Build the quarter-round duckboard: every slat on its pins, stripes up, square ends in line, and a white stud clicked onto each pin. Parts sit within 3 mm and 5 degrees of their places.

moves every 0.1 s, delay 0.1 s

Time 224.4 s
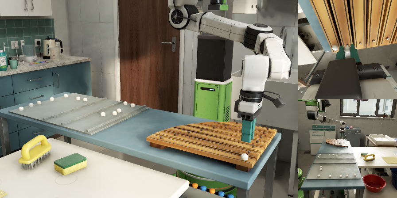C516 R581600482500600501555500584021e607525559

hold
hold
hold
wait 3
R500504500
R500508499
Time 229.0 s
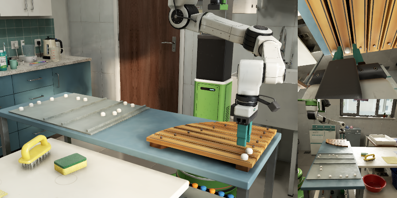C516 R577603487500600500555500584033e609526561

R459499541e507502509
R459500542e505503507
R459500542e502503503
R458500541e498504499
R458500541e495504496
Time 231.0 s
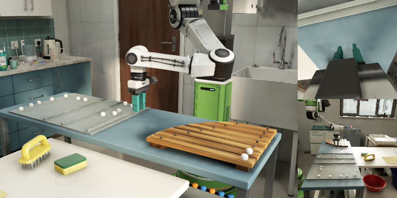C516 R489602572500600500555500584033e566548544

R459500541e433501493
R459500540e433499498
R463504536e443506507
R470509531e456511513
R480511521
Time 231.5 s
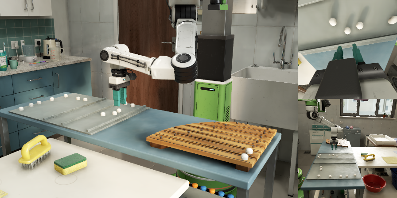C516 R468603593500600500555500584033e533552543

R490511510
R497507503
hold
hold
hold
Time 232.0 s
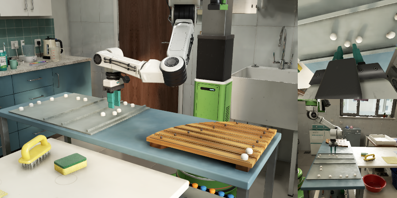C516 R462607599500600500555500584033e525555546

hold
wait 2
R500505500
R500510500
R500515500
R500517500
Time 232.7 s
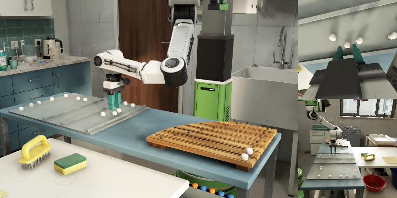C516 R462610599500600500555500584033e526556546

R500515501
R500511500
R500506500
R500502500
hold
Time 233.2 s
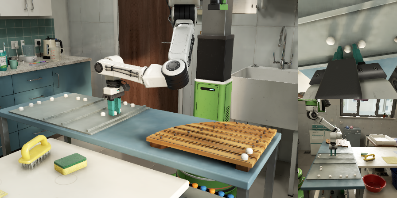C516 R462616599500600500555500584033e527559548

R500500500500500500467
hold
hold
hold
hold
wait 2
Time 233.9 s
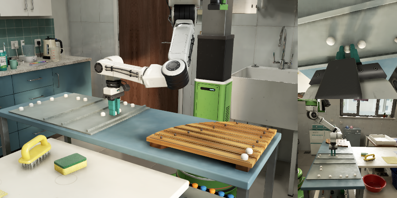C516 R462616599500600500555500584021e527559548

hold
R500492500
R501483500
R503469498
R506460494e498480488
R519466484e512468479
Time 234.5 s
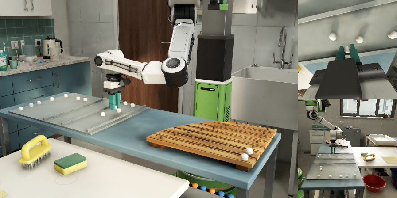C516 R463607598500600500555500584021e527556546

R532478473e534468477
R540489466e554477483
R542496465
R543500464
R543500464
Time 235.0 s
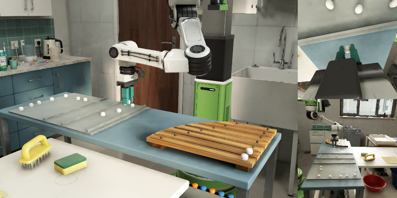C516 R481599583499600500555500584021e547543538

R542499464
R542500464
R542500464e560485518
R543500464e557486523
R543500464
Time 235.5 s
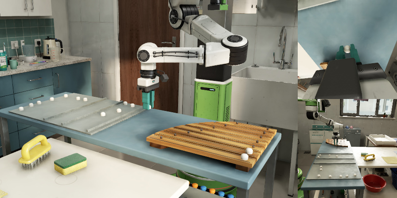C516 R504599564500600500555500584021e581535543

R542500463
R542500463
R542499464
R543499464
R543500464
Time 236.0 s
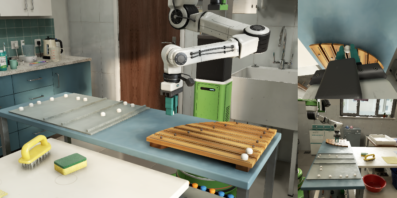C516 R526599545500600501555500584021e605526557

R542500464499500500500
R542500464
R542500464
R543500463e511490512
R542499464
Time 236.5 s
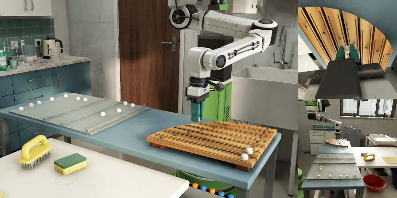C516 R549599525500600500555500584021e616521568

R542499464
R542500464
R542500464
R542500464e498499497
R542500464e496499494
